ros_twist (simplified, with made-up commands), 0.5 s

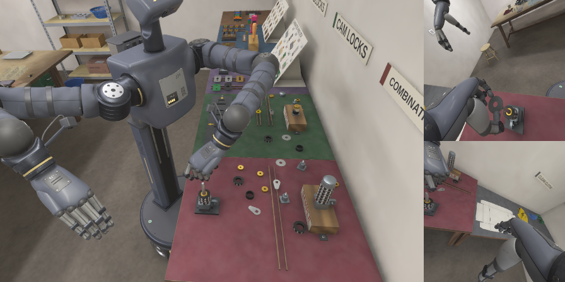R 330 -500 273, 0 0 -100, 100 9 0, 96, tips 15 -12 123, 21 106 124, 4 106 125, -13 107 122, -28 104 102. L 405 -202 168, -9 4 -100, 35 94 0, 21, tips 17 -21 107, 17 -70 108, 7 -45 63, -10 -42 56, -22 -42 51. Camera 759 -569 753, -48 58 -66, 79 60 -5

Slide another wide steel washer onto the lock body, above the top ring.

right_twist: {linear: {x: 0.000, y: 0.000, z: 0.000}, angular: {x: 0.00, y: 0.00, z: 0.00}}
right_gripper: {position: 0.096}
right_thumb: {thumb_x: 0.000, thumb_y: 0.000, thumb_z: 0.000}
right_index: {index_x: 0.000, index_y: 0.000, index_z: 0.000}
right_middle: {middle_x: 0.000, middle_y: 0.000, middle_z: 0.000}
right_ring: {ring_x: 0.000, ring_y: 0.000, ring_z: 0.000}
right_little: {little_x: 0.000, little_y: 0.000, little_z: 0.000}
left_twist: {linear: {x: 0.001, y: -0.002, z: -0.074}, angular: {x: 0.00, y: 0.00, z: 0.00}}
left_gripper: {position: 0.006}
left_thumb: {thumb_x: 0.000, thumb_y: 0.000, thumb_z: 0.000}
left_index: {index_x: 0.000, index_y: 0.000, index_z: 0.000}
left_middle: {middle_x: 0.000, middle_y: 0.000, middle_z: 0.000}
left_ring: {ring_x: 0.000, ring_y: 0.000, ring_z: 0.000}
left_little: {little_x: 0.000, little_y: 0.000, little_z: 0.000}
